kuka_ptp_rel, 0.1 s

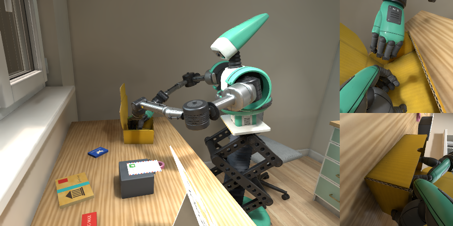R joints 82 52 -92 109 40 -28 -28, 587 -85 47, 78 -7 -62, 1 99 -10, 4, tips 12 39 122, 20 58 124, 4 58 124, -13 57 121, -28 59 110. L joints 83 37 -82 85 93 -53 -29, 563 49 30, -1 0 -100, -34 94 1, 40, tips 16 -21 124, 21 -76 125, 4 -76 125, -12 -77 122, -27 -79 109. Torso joints 196. Base. Camera 413 1108 495, -1 -95 -31, -100 0 5

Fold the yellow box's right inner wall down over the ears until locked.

R: PTP_REL {A1 -0.15, A2 -0.08, A3 0.01, A4 -0.11, A5 -0.17, A6 0.07, A7 0.07}
R: GRIP(0.0)
R: SET_thumb({thumb_x -0.9, thumb_y 1.4, thumb_z -0.9})
R: SET_index({index_x 0.4, index_y 1.0, index_z 0.8})
R: SET_ring({ring_x 0.5, ring_y 1.1, ring_z 0.6})
L: PTP_REL {A1 2.00, A2 0.14, A3 -0.57, A4 0.66, A5 0.59, A6 0.48, A7 1.90}
L: GRIP(43.2)
L: SET_thumb({thumb_x -0.4, thumb_y 2.0, thumb_z 0.0})
SET_base({forward 0.0, left 0.2, turn_left 0.05})
